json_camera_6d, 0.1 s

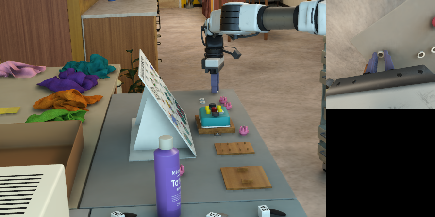R 189 -70 1883, 4 96 29, -28 29 -92, 19. Base. Camera 497, -4 -96 -29
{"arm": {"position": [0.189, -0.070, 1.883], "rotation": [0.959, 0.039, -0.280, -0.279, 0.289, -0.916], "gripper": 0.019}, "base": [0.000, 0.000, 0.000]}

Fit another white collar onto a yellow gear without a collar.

{"arm": {"position": [0.186, -0.078, 1.851], "rotation": [0.983, 0.010, -0.183, -0.178, 0.291, -0.940], "gripper": 0.013}, "base": [0.000, 0.000, 0.000]}
